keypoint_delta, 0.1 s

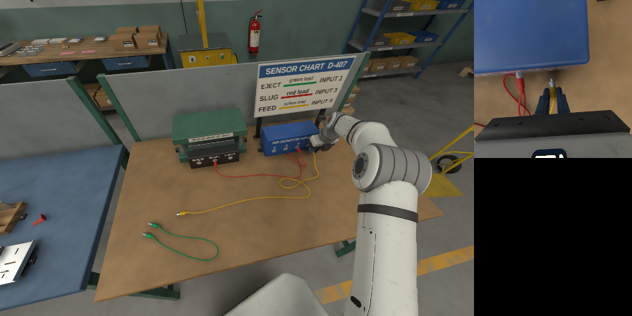R 377 632 587, -6 97 24, 98 1 21, 12. Base. Head 61 49. Camera 679, 0 76 65, 100 0 0

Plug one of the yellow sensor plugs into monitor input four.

R499499503511501503487501498 B500500500 E500500
